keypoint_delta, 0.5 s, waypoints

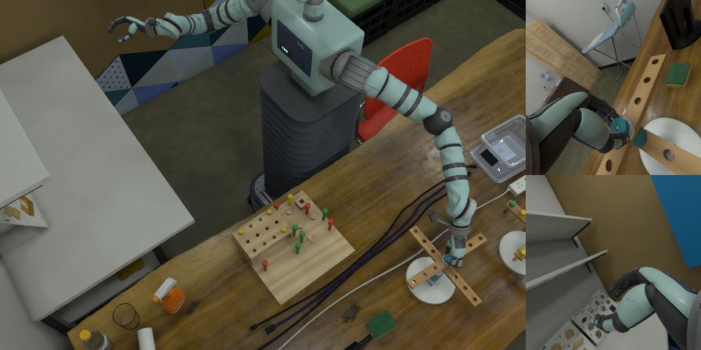R -549 1229 1283, -81 22 -55, -59 -15 80, 42, tips 13 12 104, 18 67 105, 3 67 105. L 575 1564 577, 0 100 0, -11 0 99, 23, tips 14 -22 104, 17 -58 105, 3 -57 105. Base. Camera 1809, -2 87 50, 100 3 0

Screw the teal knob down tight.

R501500500502500496496499504i500500500m500500500 L501499500508500485488500515t497474489i499519494m500507497 B500500500
